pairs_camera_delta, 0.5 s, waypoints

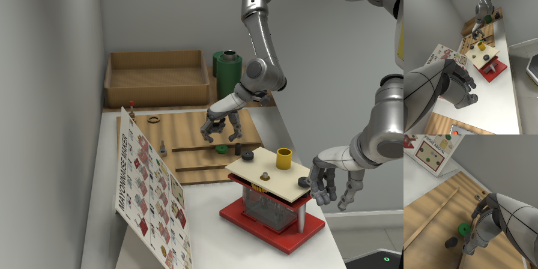R 57 19 1765, -3 87 49, -99 5 -14, 28, tips 15 20 122, 17 81 124, 7 47 80, -11 44 71. L 261 126 1163, 0 87 49, 60 39 -70, 14, tips 16 -35 134, 25 -66 135, 6 -66 135, -11 -66 131. Base. Camera 925, 0 -87 -49

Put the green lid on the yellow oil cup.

R: position x=+2 y=+26 z=+12 rotation rx=+0.3 ry=+0.2 rz=-0.4 grip=-5 thumb thumb_x=+0 thumb_y=+3 thumb_z=+0 index index_x=+0 index_y=-4 index_z=-1 middle middle_x=+0 middle_y=-1 middle_z=+0 ring ring_x=+0 ring_y=+0 ring_z=+0 | L: grip=+1 thumb thumb_x=+0 thumb_y=+0 thumb_z=+0 index index_x=+0 index_y=+0 index_z=+0 middle middle_x=+0 middle_y=+0 middle_z=+0 ring ring_x=+0 ring_y=+0 ring_z=+0 | base forward=+0 left=+0 turn_left=+0.0
